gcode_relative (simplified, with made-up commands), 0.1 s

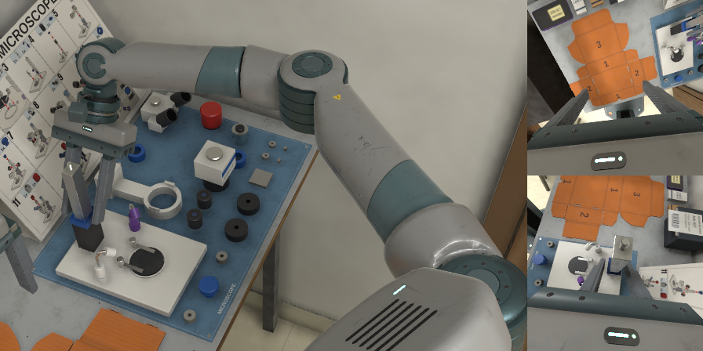R 726 -254 911, -10 52 -85, 98 18 0, 47. L 589 32 1091, 0 0 -100, 0 -100 0, 128. Base. Camera 31 258 1969, 35 -54 -77, -84 -55 0

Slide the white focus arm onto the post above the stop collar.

T1 G91 G1 X0.5 Y-6.8 Z10.5 A-0.3 B-0.1 C-1.5 S47.2
